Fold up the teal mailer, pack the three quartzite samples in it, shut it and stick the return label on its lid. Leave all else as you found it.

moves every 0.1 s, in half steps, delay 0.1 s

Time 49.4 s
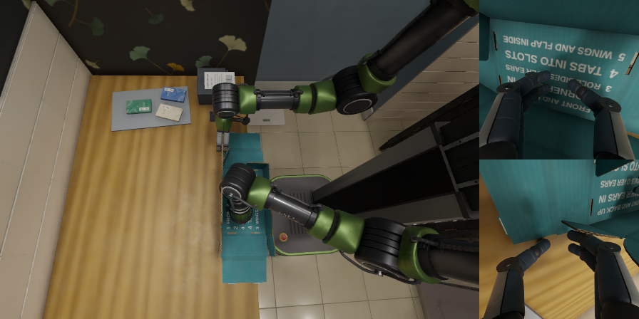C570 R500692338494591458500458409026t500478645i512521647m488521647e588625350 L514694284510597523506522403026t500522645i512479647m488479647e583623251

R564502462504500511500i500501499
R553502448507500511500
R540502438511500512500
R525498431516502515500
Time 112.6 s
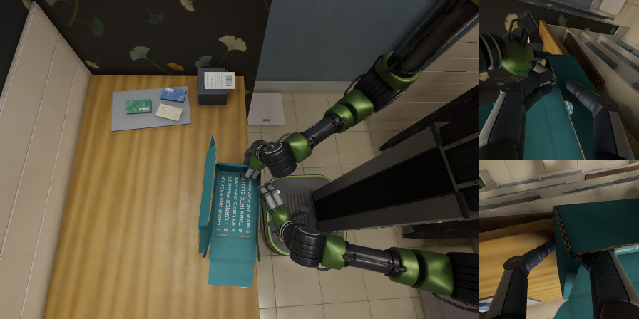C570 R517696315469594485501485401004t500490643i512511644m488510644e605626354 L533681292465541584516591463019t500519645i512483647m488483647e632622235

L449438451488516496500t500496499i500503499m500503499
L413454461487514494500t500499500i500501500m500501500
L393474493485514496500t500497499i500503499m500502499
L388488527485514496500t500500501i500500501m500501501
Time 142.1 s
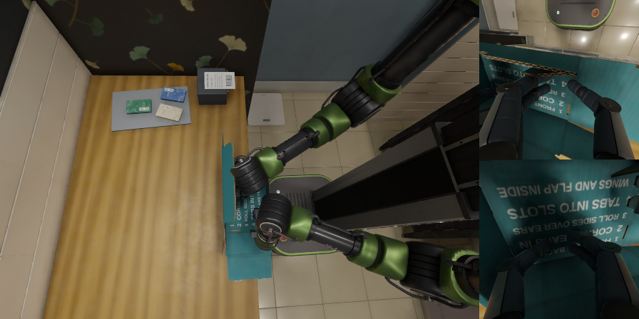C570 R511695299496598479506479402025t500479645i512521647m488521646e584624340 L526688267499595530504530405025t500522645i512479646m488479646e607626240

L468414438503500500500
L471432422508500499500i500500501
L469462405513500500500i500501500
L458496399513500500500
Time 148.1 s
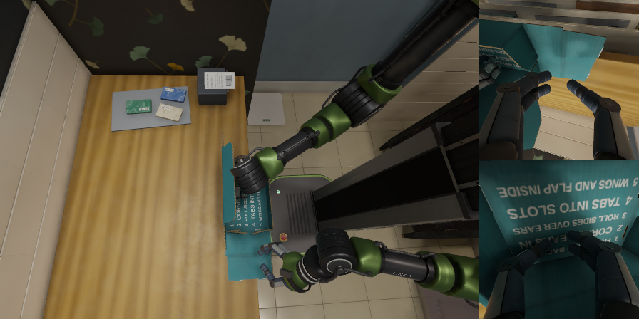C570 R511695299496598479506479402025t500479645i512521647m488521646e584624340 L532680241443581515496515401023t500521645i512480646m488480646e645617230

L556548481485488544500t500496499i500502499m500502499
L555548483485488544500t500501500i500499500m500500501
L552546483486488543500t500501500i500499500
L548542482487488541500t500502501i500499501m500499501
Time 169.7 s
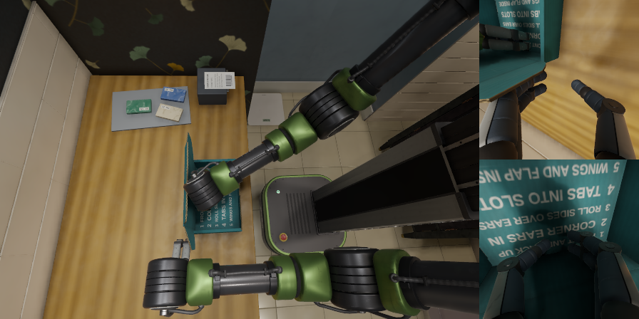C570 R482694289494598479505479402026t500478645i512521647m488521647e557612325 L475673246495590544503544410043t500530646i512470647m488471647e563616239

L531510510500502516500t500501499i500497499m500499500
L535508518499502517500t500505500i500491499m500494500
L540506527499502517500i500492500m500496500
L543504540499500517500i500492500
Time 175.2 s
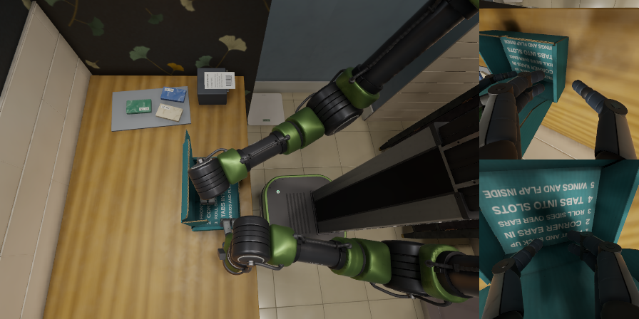C570 R487679295493597476507476403032t500472647i512521647m488521647e569619333 L502673262480592534497534406042t500529645i512471646m488470646e598626242

R516460616492498509500t500506498 L516496569487498503500t500496500i500504500
R507476624492500507500 L501504581488498498500t500496500i500504500m500504500
R495490627493500502500 L487512592492498494500t500496500i500504500m500504500
R489498628494500498500 L476518599492498491500t500496500i500504500m500504500
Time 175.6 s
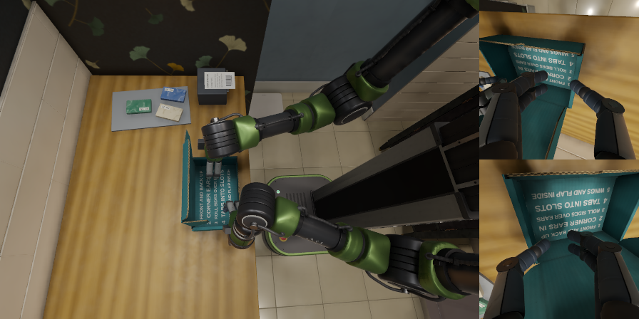C570 R488674315489595471509472404026t500478645i512521647m488521647e577623343 L502673274480594527499528404032t500524645i512476646m488476646e594625245

R486500628494498495500 L471520600495500491500i500502500m500502500
R486500628494498495500 L463528586496500489500t500490497i500508498m500508498
R488500619494500498500 L453536567497500487500t500498500i500501500m500502500
R493500585496500499500 L438550542499500486500t500493498i500506499m500506499
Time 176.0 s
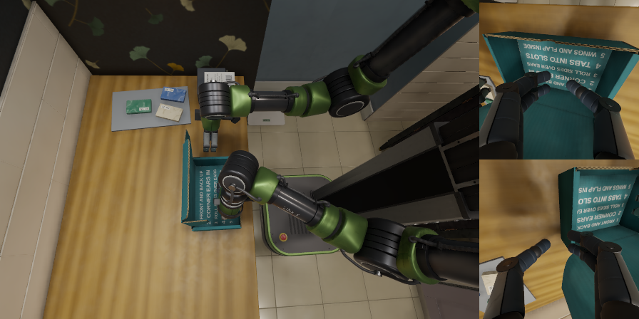C570 R485674337492594467509468406026t500478645i512521647m488521647e577623348 L496678289486596524501525403019t500517644i512481645m488481645e580622253

L428560522500500487500t500505502i500498501m500498501
R501498514 L428572506
L439578499501500496500
L463566495
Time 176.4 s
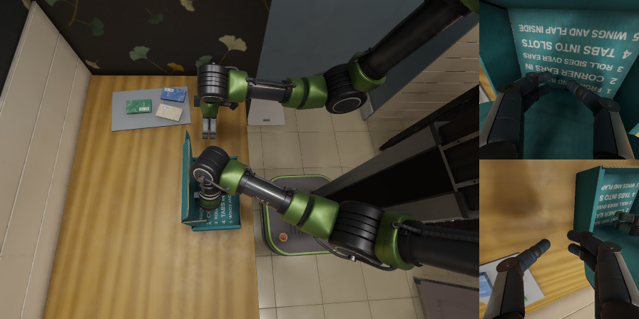C570 R485674342492594466509467406026t500478645i512521647m488521647e577623349 L483691292493597524503525403025t500522646i512480646m488480646e565615259

L484546497
L498528499
L503524500
L503528500
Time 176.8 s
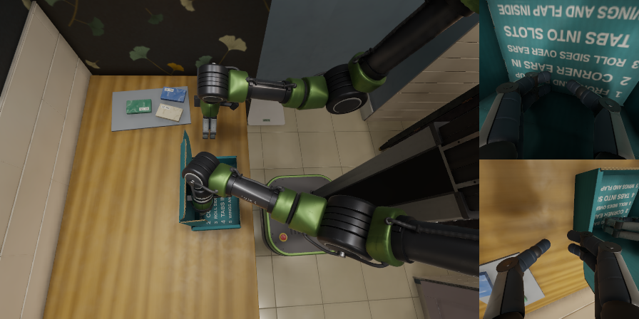C570 R485674342492594466509467406026t500478645i512521647m488521647e577623349 L481695292492597524503524403023t500519644i512479646m488480646e560612261

L504530501
L503530503t500505502
Lt500507504
L505526507t500509505
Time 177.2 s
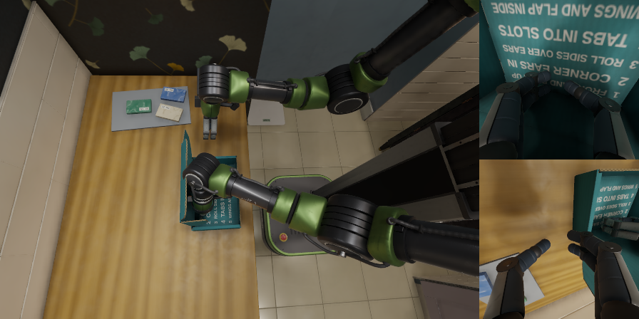C570 R485674342492594466509467406026t500478645i512521647m488521647e577623349 L481696291492597523503523403019t500516642i512479646m488480646e559611261

Lt500511506
Lt500513506
Lt500513506
R497502500 Lt500514506
R492500504501500498500 Lt500515506
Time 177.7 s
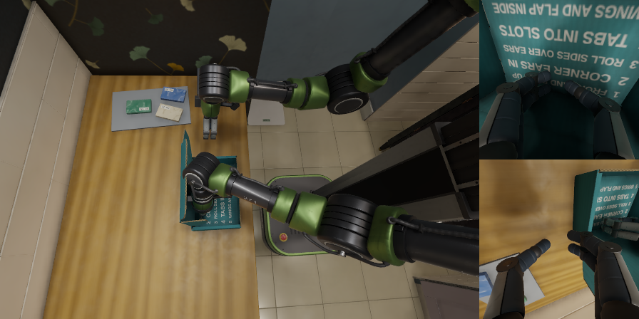C570 R485674342492594466509467406026t500478645i512521647m488521647e577623349 L481695291492597523503523403021t500517643i512479646m488480646e559611262

R466492519501500493500 Lt500516506
R435484532500500487500 Lt500516506
R410484532501500486500 Lt500516506
R397490522500498487500 Lt500517506
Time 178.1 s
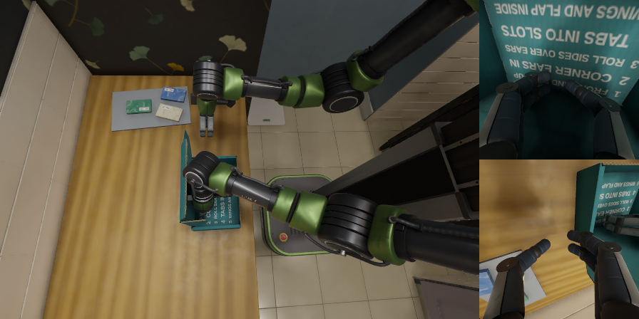C570 R480672345496594466507467406026t500478645i512521647m488521647e566620350 L481695292492597523503523403022t500519644i512479646m488480646e559611262

R394496507500500490500
R401498492496500492500t500499500i500502500m500502500 Lt500518505
R430502469491500495500
R462504451487500497500t500497500i500504500m500503500 Lt500519505
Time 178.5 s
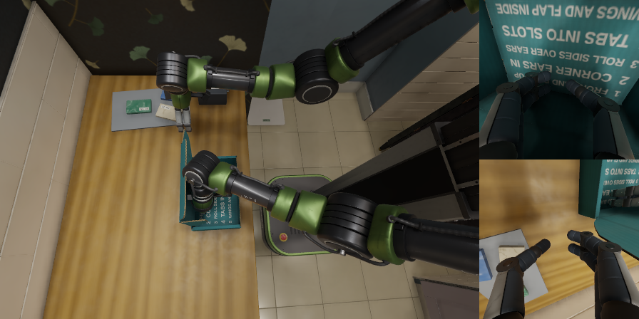C570 R462671345502593464506464407028t500477645i512522647m488522647e547610350 L481695292492597522503523403023t500519645i512479646m488480646e559611262

R490508443486500499500
R506506445487500500500t500496500i500504500m500503500 Lt500520505
R523506462i500502500
R539504480t500496500i500504500m500504500 Lt500521505
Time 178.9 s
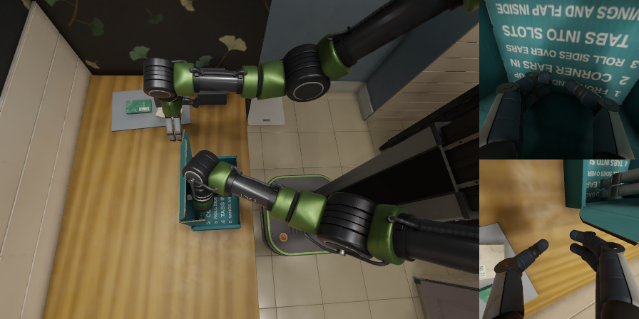C570 R462672336502591458506458409035t500473645i512526647m488525647e547610348 L481695292492597522503523403023t500519645i512479646m488480646e559611262

R548506495499500502500m500504500
R544506503499500504500t500496500i500504500m500504500
R539508503499500507500t500496500i500505500m500504500 Lt500522504
R534508502500500510500t500496500i500506500m500504500
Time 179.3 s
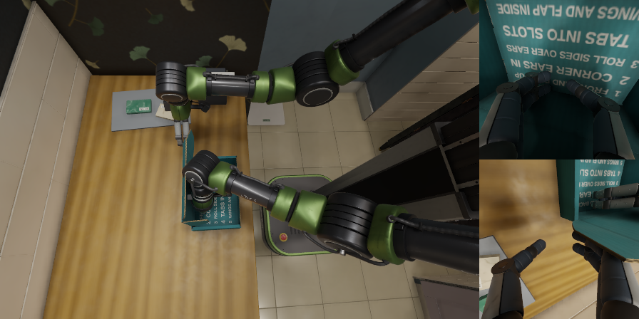C570 R469673336500590457506457410044t500469645i512530647m488530647e556615348 L481694292492597522503523403024t500520645i512479646m488480646e559611262

R532508498499498514500t500496500i500506500m500504500 Lt500522504
R533508491499498517500t500496500i500507500m500504500 Lt500522504
R538506482499498517500
R544504471499498517500i500506500 Lt500522504
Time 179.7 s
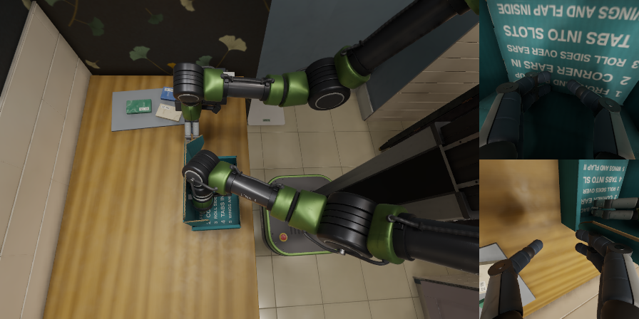C570 R474673335493590457510457410052t500465645i512534647m488534647e567620348 L481694292492597522503523403025t500521645i512479646m488480646e559611262

R547502458499500514500
R541500443499500514500
R519498435500500510500
R493498432i500501500
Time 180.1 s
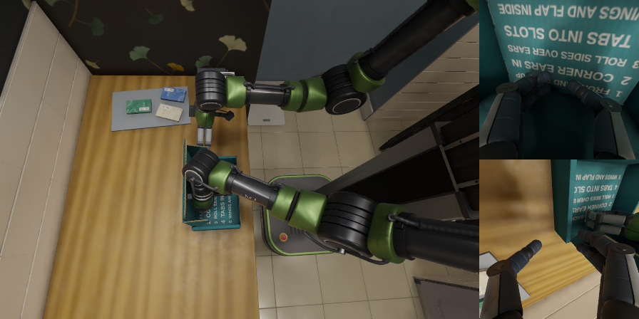C570 R482673329485589456513458410055t500464645i512538647m488533647e578623347 L481694293492597522503523403025t500522645i512479646m488480646e559611262

R465500435500498503500i500497500m500503500
R449502443m500504500
R456502462i500497500m500505500
R472502480m500506500
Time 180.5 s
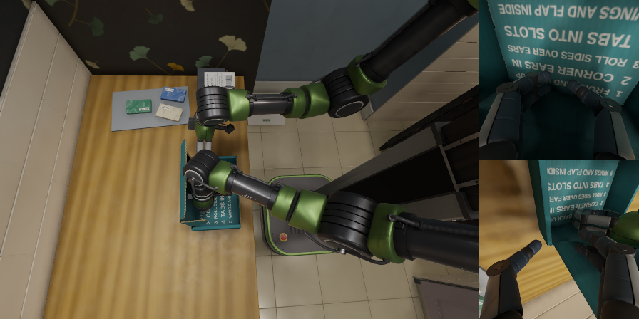C570 R477673318484588456515458410054t500464645i512536647m488533646e572622344 L481694292492597522503523403025t500522645i512479646m488480646e559611262

Rm500505501
R494502498m500504501
Rm500504501
Lt500520504
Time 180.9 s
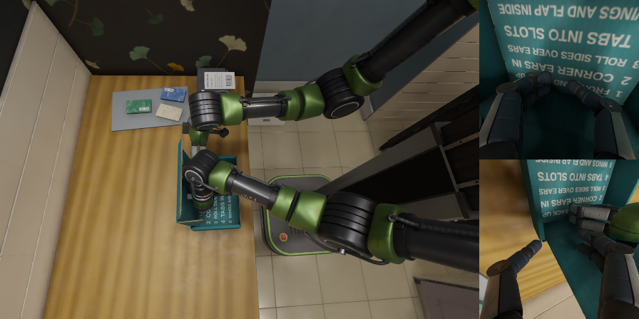C570 R476673317484588456515458411055t500464645i512536647m488536647e571621344 L481694292492597522503523403025t500521645i512479646m488480646e559611262

Lt500520504
Rm500502500 Lt500520505
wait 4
Rm500501500
hold
hold
R499502502 Lt500521504
R519502518
R538502539 Lt500522504
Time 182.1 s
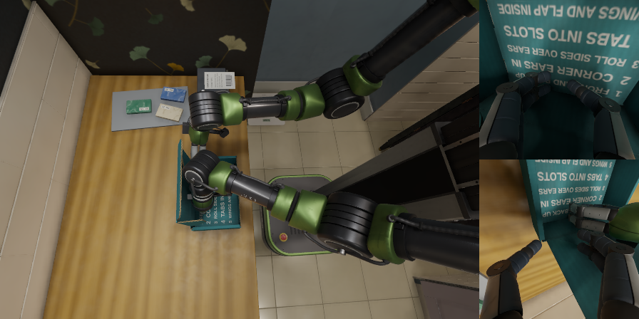C570 R477673318484588456515458411055t500464645i512536647m488537647e572622344 L481694292492597522503523403024t500521645i512479646m488480646e559611262

R540506558500502497500m500499500
R529506570501500496500
R516508575501500493500
R510506573m500499500
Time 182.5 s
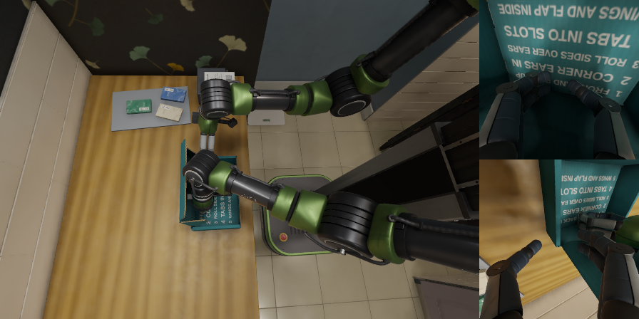C570 R483673329485589456514458410055t500464645i512536647m488536647e578624348 L481694292492597522503523403025t500522645i512479646m488480646e559611262

R507506552
R503504528
hold
hold
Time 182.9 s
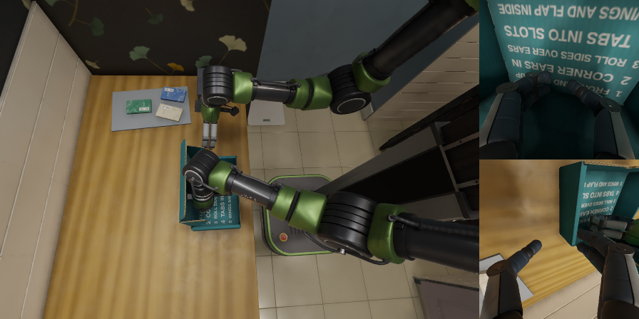C570 R484674336487589456514458410055t500464645i512536647m488536647e579624349 L481694292492597522503523403025t500522645i512479646m488480646e559611262

hold
hold
R509492528 L505526497
R517484552501498498500t500497500i500502500m500502500 L505518497t500522504
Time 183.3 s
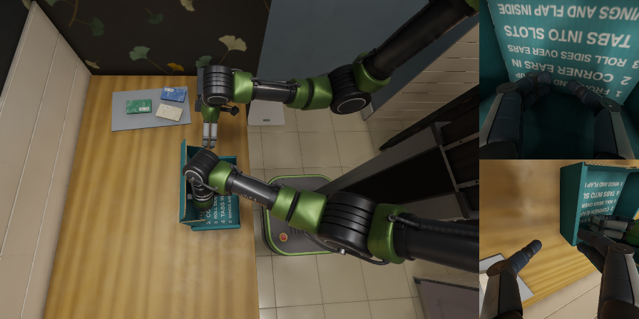C570 R485673338487589456514458410055t500464645i512536647m488536647e579624349 L481694292492597523503523403025t500522645i512479646m488480646e559611262

R512486549506486499500 L505510497
R495496525510472503500t500496500i500504500m500504500 L504500495
R483504502515462504500t500496500i500504500m500504500 L505488494
R479506491516456505500t500496500i500504500m500504500 L508472493t500517502
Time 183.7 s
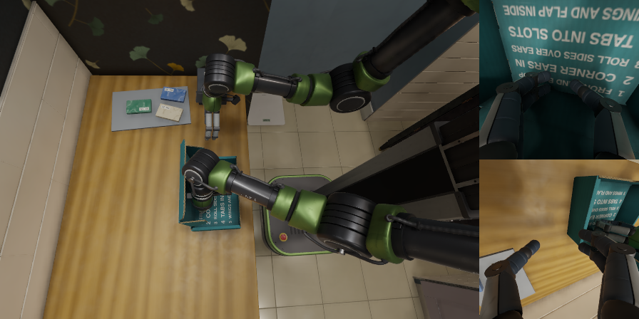C570 R484672343492591459528463411064t500459645i512540647m488540647e580624350 L481693293492597523503524403038t500535649i512479646m488480646e560612261

R479506488518456507500t500496500i500504500m500504500 L523448500t500511501
R480506489518456507500t500496500i500504500m500504500 L538422510t500496499i500498500m500497500
R482506491515456507500t500496500i500505500m500505500 L561416508502500510500t500486497
R481506492515456507500t500497500 L578420496503500518500t500504498i500498500
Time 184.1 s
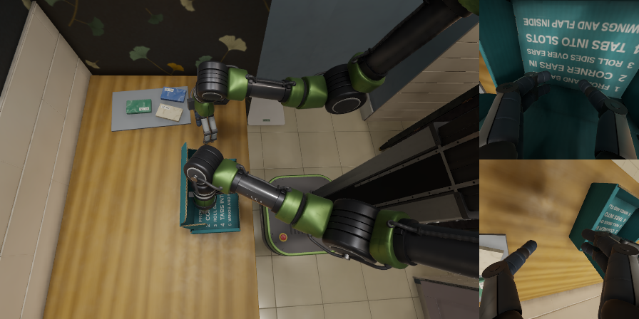C570 R481674341498594466549472418072t500455645i512544647m488544647e577623349 L486683294491597524502525403040t500535648i512478646m488478646e568616259

R479506491515456507500t500496500i500505500m500505500 L590430481505500525500t500492497i500497500m500497500
R479508491518456507500t500496500 L593438468506500528500t500495498i500495500m500495500
R478508490518456507500t500495500i500505500m500505500 L576458438506500521500m500496500
R478508490518454507500 L555474413507502513500t500500499i500495500m500495500
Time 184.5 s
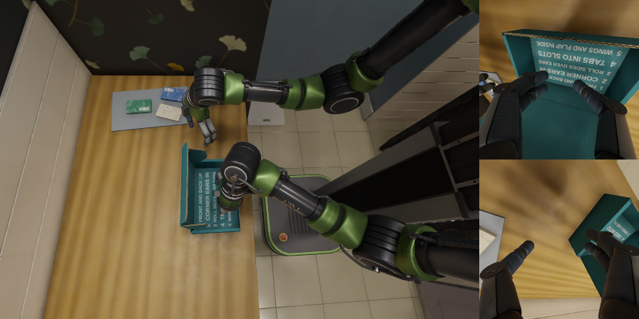C570 R477675340503597477572482433083t500450645i512549647m488549647e574623348 L501671287476593528498528404039t500529645i512473646m488473646e588624250

R478508490515454507500t500495500i500505500m500505500 L537488394509502508500t500502500
R479508491515456507500 L531492389509502505500t500504500i500495500m500496500
R479508491515456507500t500495500i500505500m500505500 L531494386510502503500m500496500
R479508491515456507500t500496500 L531494386510502503500t500504500i500496500m500496500
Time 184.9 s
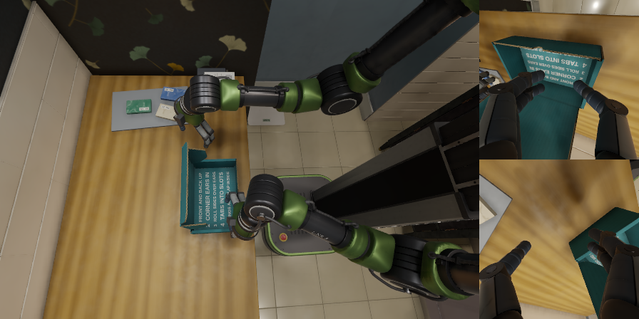C570 R473676339504599486586489451092t500445645i512554647m488554647e572622347 L505670271474591533496533406046t500532645i512469646m488469646e601626242

R479508491515456507500t500494500i500506500m500505500 L531494389509502505500t500504500i500496500m500496500
R479508491515456507500t500496500i500504500 L531494389509502505500t500504500i500496500m500496500
R481508492518456507500t500495500i500505500m500506500 L528494389509502505500t500504500i500495500m500496500
R481506492515458507500 L530494387507502503500t500504500m500496500
